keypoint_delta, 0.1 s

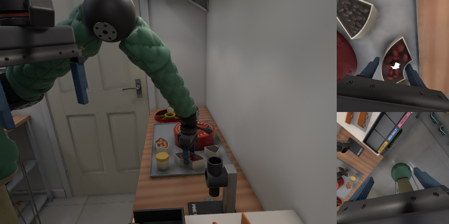R -197 105 325, 0 100 0, -56 0 -83, 110. L 64 527 818, 0 100 0, -40 0 -92, 72. Base. Camera 1411, -2 35 93, 100 5 0

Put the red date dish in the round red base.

R499500500 L499504500500500500501500500 B500500500
